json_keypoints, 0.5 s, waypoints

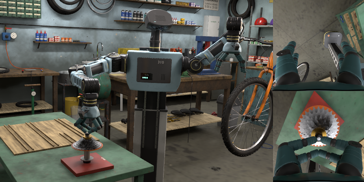R 567 -290 144, 0 0 -100, -28 -96 0, 7, tips 19 -11 108, 19 12 108, -19 5 108, -19 -5 108. L 353 369 444, 0 0 -100, 0 -100 0, 112, tips 19 66 131, 19 -66 131, -19 -66 131, -19 66 131. Base. Camera 1946 -57 595, -98 -2 -17, -3 100 4
{"right": {"points": [567.1, -289.6, 264.2, 570.7, -277.3, 144.2, 563.2, -303.0, 144.3], "thumb": [18.6, -10.5, 108.4], "index": [18.6, 12.5, 107.7], "middle": [-18.6, 5.3, 107.5], "ring": [-18.6, -5.3, 107.6]}, "left": {"points": [352.8, 369.1, 564.0, 352.6, 303.1, 444.1, 352.6, 434.8, 443.9], "thumb": [18.6, 66.1, 131.1], "index": [18.6, -66.1, 131.0], "middle": [-18.6, -66.1, 131.0], "ring": [-18.6, 66.1, 131.1]}, "base": [0.0, 0.0, 0.000]}

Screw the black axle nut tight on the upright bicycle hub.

{"right": {"points": [584.0, -276.3, 263.5, 593.6, -275.9, 143.5, 573.7, -278.2, 143.6], "thumb": [18.6, -1.5, 102.4], "index": [18.6, 1.0, 99.2], "middle": [-18.6, -5.2, 99.0], "ring": [-18.6, 5.8, 98.5]}, "left": {"points": [352.8, 369.2, 563.9, 352.6, 303.3, 444.0, 352.7, 435.0, 443.9]}, "base": [0.1, 0.0, 0.000]}
